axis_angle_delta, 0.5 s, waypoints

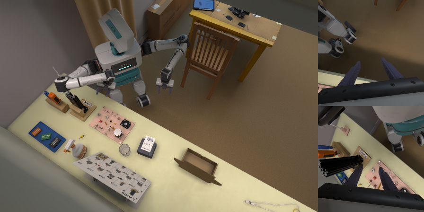R 229 -240 935, -18 -40 -90, 39 81 -44, 61. L 404 225 881, 1 -1 -100, 57 82 0, 80. Base. Camera 1127 -192 2233, -41 21 -89, 44 90 1

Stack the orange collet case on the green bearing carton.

right position: 0.0 0.0 0.0; rotation: -0.85 0.52 -0.07 0.1
left position: 0.0 0.0 0.0; rotation: -0.47 -0.88 0.07 0.2
base: 0.4 -0.1 -13.2
